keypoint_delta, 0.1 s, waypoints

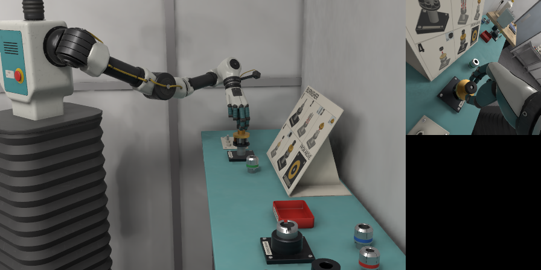R 134 451 1762, 0 100 1, 21 1 -98, 37, tips 15 20 124, 24 73 126, 6 73 125, -10 40 66, -22 39 60. Base. Camera 578, 0 27 96, 100 2 0

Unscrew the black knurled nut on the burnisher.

R501501500497500474500500526t501518497i499490498m500490498r500500498l501500498 B500500500
